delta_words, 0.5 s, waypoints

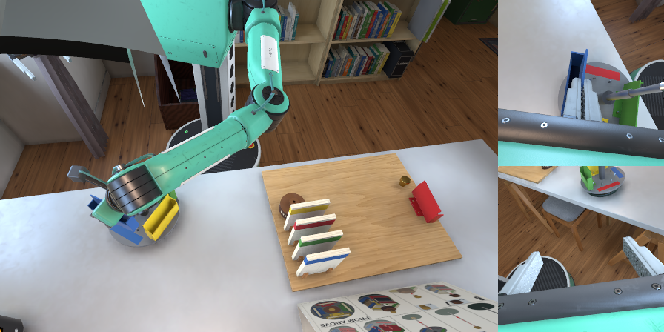R -623 533 775, 68 51 -52, -62 4 -78, 110. L -313 582 308, -59 77 26, 39 -1 92, 2. Base. Camera 790, 3 80 59, 100 -3 0

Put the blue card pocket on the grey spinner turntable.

R right 1 tipaway 0 L left 16 down 70 away 3 cw 4 close 2 B500500500
